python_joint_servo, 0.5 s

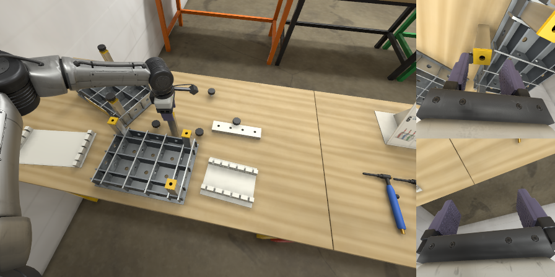R joints -33 127 15 102 119 -63 20, 480 -450 310, 0 0 -100, 0 -100 0, 94. L joints 98 49 -117 92 95 -69 -27, 557 328 169, 0 0 -100, -92 -39 0, 52. Torso joints 377. Base. Head 23 60. Camera 221 26 709, 46 19 -87, 39 -92 0
right.servo_j([-0.569, 2.223, 0.256, 1.773, 2.072, -1.107, 0.353])
right.gripper.move(0.094)
left.servo_j([1.714, 0.860, -2.050, 1.600, 1.659, -1.202, -0.468])
left.gripper.move(0.052)
torso.move(0.377)
base.move(0.000, 0.000, 0.000)
head.move(0.401, 1.051)

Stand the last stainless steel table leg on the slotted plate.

left.servo_j([1.677, 0.850, -2.050, 1.566, 1.649, -1.174, -0.389])
